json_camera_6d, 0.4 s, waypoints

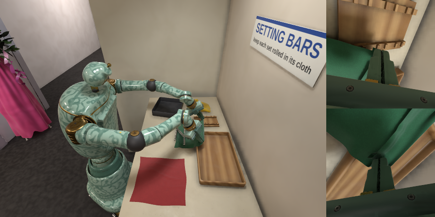R 226 187 961, 57 68 45, 56 -73 39, 2. L 276 64 1140, 62 67 41, 78 -47 -41, 2. Base. Camera 786, -5 -82 -57
{"right": {"position": [0.226, 0.187, 0.961], "rotation": [-0.596, -0.032, 0.802, 0.562, -0.730, 0.389], "gripper": 0.002}, "left": {"position": [0.276, 0.064, 1.140], "rotation": [0.080, -0.569, 0.819, 0.781, -0.474, -0.406], "gripper": 0.002}, "base": [0.000, 0.000, 0.000]}

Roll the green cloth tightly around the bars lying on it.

{"right": {"position": [0.239, 0.189, 0.967], "rotation": [-0.558, -0.013, 0.830, 0.569, -0.733, 0.371], "gripper": 0.003}, "left": {"position": [0.283, 0.066, 1.146], "rotation": [0.061, -0.594, 0.803, 0.768, -0.486, -0.418], "gripper": 0.003}, "base": [0.000, 0.000, 0.000]}
